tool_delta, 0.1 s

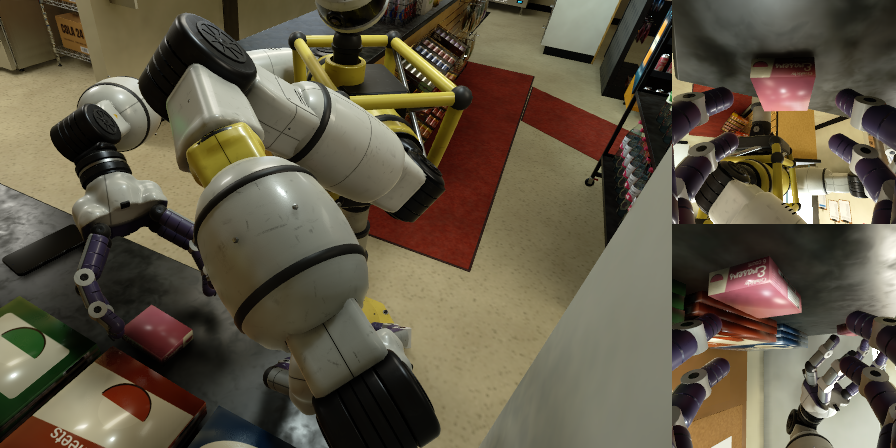R -240 591 497, 52 55 -65, 79 -1 62, 140, tips 29 -82 235, 29 83 235, -29 83 235, -29 -82 235. L 50 601 428, -5 71 70, -100 -1 -5, 114, tips 29 70 235, 29 -70 234, -29 -70 234, -29 70 234. Camera 671, 6 62 78, 100 -9 0

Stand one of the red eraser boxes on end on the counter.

R504498505502500500501t500499500i500500500m500500500r500500500 L502501504500500498501t500500500i500500500m500499500r500501500
